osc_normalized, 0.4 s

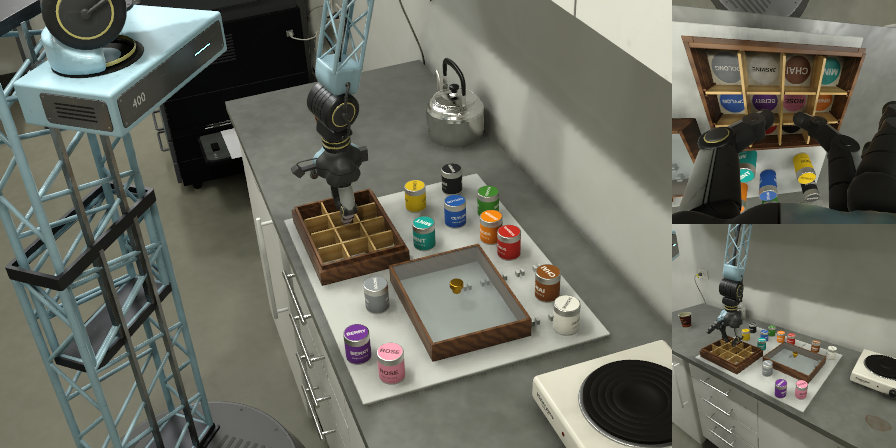R 325 344 108, -8 11 -99, -64 76 13, 24, tips 0 -25 176, 30 124 157, 0 23 178, -30 125 157. Base. Camera 1079 -1110 1204, -39 72 -57, 91 41 -10

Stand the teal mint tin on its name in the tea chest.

[0.403, 0.109, 0.066, -0.050, -0.025, -0.166, 0.25, 0.000, -0.089, 0.001, 0.000, 0.000, 0.000, 0.000, 0.082, 0.000, 0.000, 0.000, 0.000, 0.000, 0.000, 0.000]
